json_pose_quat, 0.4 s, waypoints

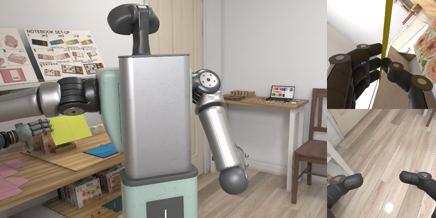R 386 -500 729, 78 -35 -53, -41 -91 0, 48, tips 0 -34 129, 23 103 129, 0 32 131, -23 100 131. L 537 355 959, 43 -90 11, 78 31 -55, 0, tips 0 7 145, 23 -7 146, 0 -7 146, -23 -6 147. Base. Camera -1006 245 1300, 94 -28 -19, -29 -96 -3
{"right": {"position": [0.386, -0.500, 0.729], "rotation": [0.102, 0.853, -0.186, 0.477], "gripper": 0.048, "thumb": [0.000, -0.034, 0.129], "index": [0.023, 0.103, 0.129], "middle": [0.000, 0.032, 0.131], "ring": [-0.023, 0.100, 0.131]}, "left": {"position": [0.537, 0.355, 0.959], "rotation": [0.488, 0.178, 0.645, -0.561], "gripper": 0.000, "thumb": [0.000, 0.007, 0.145], "index": [0.023, -0.007, 0.146], "middle": [0.000, -0.007, 0.146], "ring": [-0.023, -0.006, 0.147]}, "base": [0.000, 0.000, 0.000]}

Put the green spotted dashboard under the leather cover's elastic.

{"right": {"rotation": [0.101, 0.853, -0.186, 0.476], "middle": [0.000, 0.032, 0.130], "ring": [-0.023, 0.103, 0.128]}, "left": {"position": [0.496, 0.324, 0.944], "rotation": [0.376, 0.005, 0.662, -0.649], "thumb": [0.000, -0.008, 0.137], "index": [0.023, 0.000, 0.143], "middle": [0.000, 0.000, 0.143], "ring": [-0.023, 0.003, 0.143]}}
